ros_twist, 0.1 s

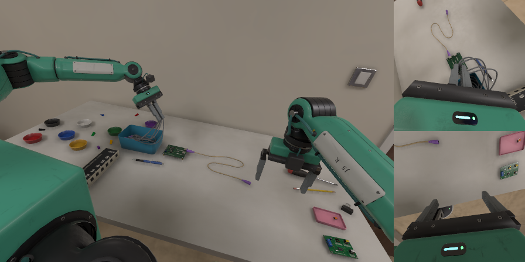R 461 -470 987, 0 0 -100, 0 -100 0, 110. L 659 3 983, -8 -63 -77, -83 47 -30, 7. Base. Camera 15 -333 1346, 84 22 -50, 31 -95 10

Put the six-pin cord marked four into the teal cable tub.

right_twist: {linear: {x: 0.000, y: 0.000, z: 0.000}, angular: {x: 0.00, y: 0.00, z: 0.00}}
right_gripper: {position: 0.110}
left_twist: {linear: {x: 0.213, y: 0.111, z: -0.060}, angular: {x: -0.04, y: 0.04, z: 1.10}}
left_gripper: {position: 0.007}
cmd_vel: {linear: {x: 0.000, y: 0.000}, angular: {z: 0.00}}
